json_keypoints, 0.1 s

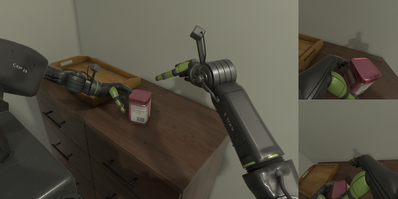R 511 -37 1069, -6 88 -48, 100 5 -3, 96, tips 16 -13 123, 21 105 124, 4 106 125, -12 107 122, -28 103 103. L 491 122 890, 26 -77 -58, -95 -31 -1, 96, tips 15 12 123, 21 -106 124, 4 -107 125, -12 -106 122, -28 -103 103. Camera 4 -365 1338, 66 53 -53, 65 -76 5
{"right": {"points": [518.3, -141.9, 1126.2, 453.0, -39.8, 1070.6, 568.8, -33.5, 1067.4], "thumb": [15.6, -12.5, 122.7], "index": [21.4, 105.5, 124.3], "middle": [4.3, 106.3, 125.5], "ring": [-12.3, 107.0, 121.6], "little": [-27.9, 103.1, 102.9]}, "left": {"points": [459.9, 215.1, 959.4, 436.1, 104.3, 889.2, 546.2, 140.7, 890.2], "thumb": [15.4, 12.4, 123.0], "index": [21.1, -106.0, 124.1], "middle": [4.0, -106.5, 125.2], "ring": [-12.3, -106.3, 121.7], "little": [-27.8, -103.1, 103.0]}}

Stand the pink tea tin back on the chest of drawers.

{"right": {"points": [517.9, -141.4, 1126.4, 452.6, -39.3, 1070.8, 568.4, -33.0, 1067.5], "thumb": [15.9, -12.5, 123.0], "index": [21.4, 105.5, 124.5], "middle": [4.4, 106.4, 125.6], "ring": [-12.3, 106.8, 121.7], "little": [-28.4, 104.5, 101.9]}, "left": {"points": [448.0, 247.3, 983.3, 424.1, 136.5, 913.1, 534.3, 172.8, 914.1], "thumb": [15.5, 12.5, 123.1], "index": [20.8, -107.0, 123.7], "middle": [4.0, -106.8, 124.8], "ring": [-12.2, -106.6, 121.7], "little": [-28.2, -104.9, 102.6]}}
